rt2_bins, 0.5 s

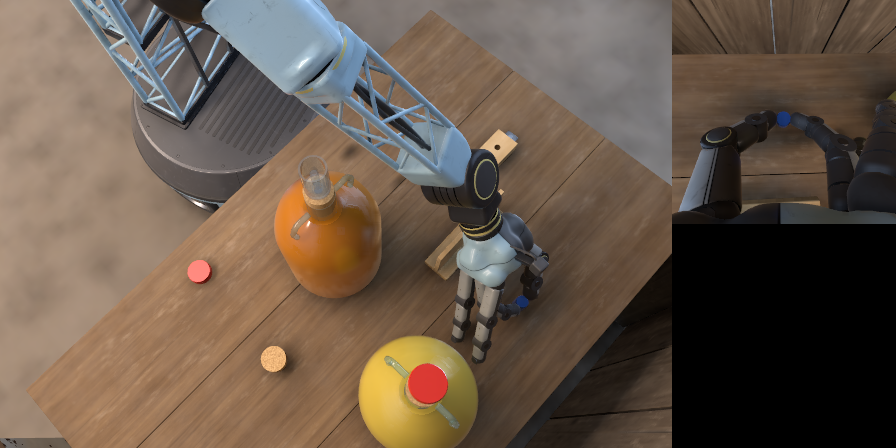R 894 -294 744, 58 -18 -79, -31 -95 -1, 16, tips 0 -21 175, 30 119 162, 0 18 177, -30 113 166. Camera 801 -588 1758, -22 24 -94, 87 50 -7

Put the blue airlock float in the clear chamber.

0 121 132 180 126 129 128 254 128 129 128 128 118 135 128 128 128 128 124 131
